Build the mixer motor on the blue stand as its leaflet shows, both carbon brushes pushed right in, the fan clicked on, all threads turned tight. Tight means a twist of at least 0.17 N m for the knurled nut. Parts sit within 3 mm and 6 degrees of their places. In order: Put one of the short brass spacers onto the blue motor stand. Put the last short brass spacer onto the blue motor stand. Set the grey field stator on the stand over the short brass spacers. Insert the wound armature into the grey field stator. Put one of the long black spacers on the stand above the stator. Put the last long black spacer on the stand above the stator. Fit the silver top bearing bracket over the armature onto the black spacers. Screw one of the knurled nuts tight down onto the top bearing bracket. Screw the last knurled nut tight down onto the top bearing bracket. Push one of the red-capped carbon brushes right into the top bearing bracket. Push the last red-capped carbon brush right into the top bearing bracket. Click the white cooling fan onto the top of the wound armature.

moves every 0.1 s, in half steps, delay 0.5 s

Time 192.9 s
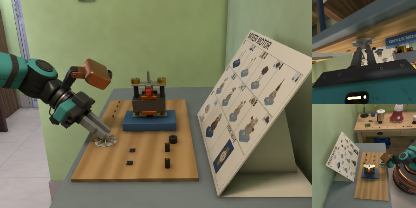C520 R465587434576560476530500596015

R525372524501464498500
R535372534501462498500
R549382546501462498500
R562396557501462498500
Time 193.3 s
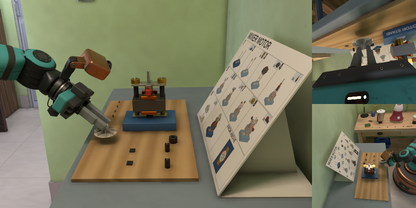C520 R465577435577560481524500597015

R574414568501462498500
R583430574501462498500
R581448573501464498500
R576464567501468498500
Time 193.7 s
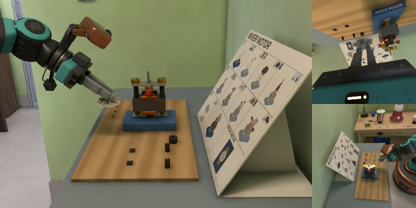C520 R470559439579560495506500600015

R562482557501474498500
R549496546501480498500
R531508529
R516512516501492498500
